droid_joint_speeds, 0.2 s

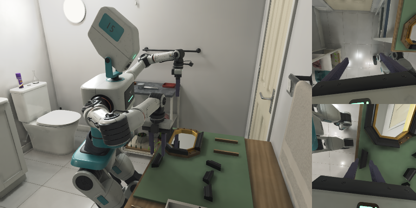R joints 110 58 -99 134 -77 88 -3, 317 -205 71, 0 1 -100, 98 -19 0, 42. L joints 141 69 -121 105 -69 103 -147, 390 380 182, 0 0 -100, 0 -100 0, 124. Torso joints 271. Base. Camera 422 -1058 642, -12 93 -36, 99 12 -1

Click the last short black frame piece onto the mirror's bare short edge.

[-0.02, 0.01, -0.01, 0.01, -0.02, -0.01, 0.00, 0.67, 0.00, 0.00, 0.00, 0.00, 0.00, 0.00, 0.00, 0.03, 0.000, 0.000, 0.000, 0.00]
